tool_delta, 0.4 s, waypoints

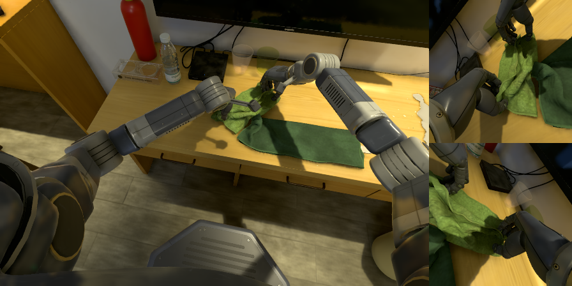R 200 584 546, 2 100 6, -57 -4 82, 29, tips 15 25 125, 21 70 125, 4 70 126, -13 70 122, -28 72 109. L 40 588 461, -1 100 2, -28 1 -96, 25, tips 15 -28 123, 21 -67 124, 4 -68 124, -12 -65 122, -28 -67 109. Camera 1104, 0 86 50, 100 0 0

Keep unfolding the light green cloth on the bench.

R488466507501501532511t501491501i500499500m500501499r500500500l500500500 L502469504501499531501t500501501i500499500m500501501r500501500l500502500
